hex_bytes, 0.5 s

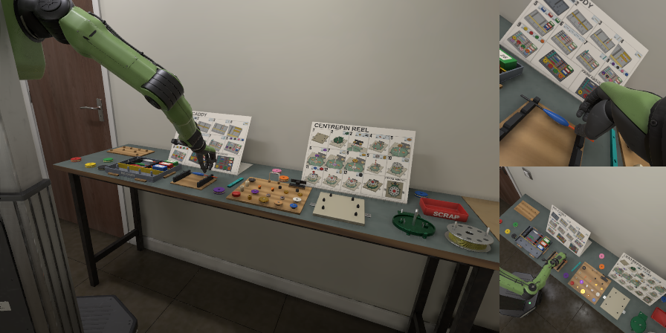R -181 398 1128, 7 99 14, 38 -16 91, 14, tips 15 32 125, 23 61 126, 6 61 126, -10 40 66. Base. Camera 455, 1 32 95, 100 -3 0

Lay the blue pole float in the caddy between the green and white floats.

80F7CF8E87E9812803DB7800800800800800800800800800800800800800800800
